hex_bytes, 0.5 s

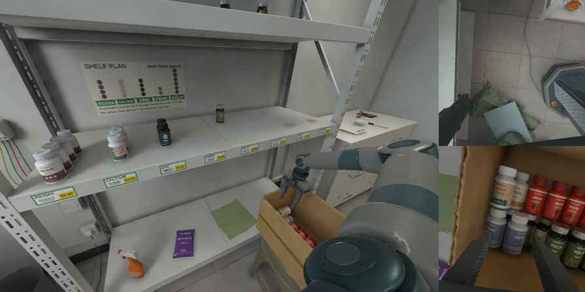R 369 665 628, -12 99 1, 51 7 -86, 63. L -711 2 -101, 0 100 0, 76 0 64, 128. Base. Head -40 28. Camera 1107, 0 46 89, 100 0 0

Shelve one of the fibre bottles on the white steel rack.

83084591E7807B28A58218028057FE800800800000800800800800800
